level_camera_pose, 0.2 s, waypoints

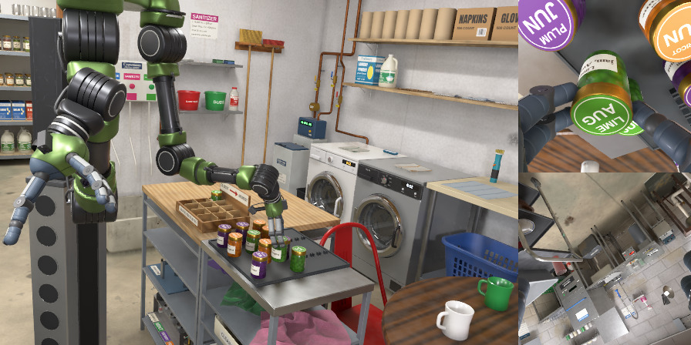R -265 246 606, 30 57 -76, 90 -43 4, 126, tips 0 -75 146, 12 74 147, -12 74 147. L 117 578 1376, 26 97 -4, 19 -1 98, 42, tips 0 29 145, 12 -30 147, -12 -30 146. Base. Camera 1549, 2 25 97, 100 -8 0
R434561402530557424590457504126t500500500i500500500m500500500 L529644594526597496519499598042t500500500i500500500m500500500 B500500500

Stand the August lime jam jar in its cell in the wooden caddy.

R434561402530558425590458503126 L523629610525597495519500598027t500486496i500513497m500513497
